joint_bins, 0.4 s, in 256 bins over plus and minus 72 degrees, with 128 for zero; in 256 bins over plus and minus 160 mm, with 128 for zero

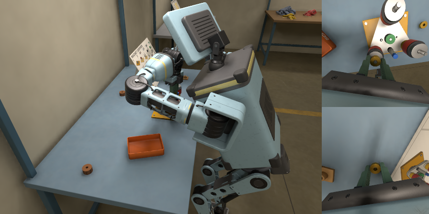R joints 119 60 -96 78 91 -84 -117, 560 -464 15, -1 0 -100, 72 70 -1, 28. L joints 130 5 -80 109 -77 97 -86, 344 -50 164, 0 0 -100, -21 -98 0, 29. Torso joints 371. Base. Camera -20 932 774, 34 -76 -56, -91 -41 -1

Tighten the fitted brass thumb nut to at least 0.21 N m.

128 128 128 128 128 128 128 41 122 127 133 128 124 134 44 40 129 128 128 128
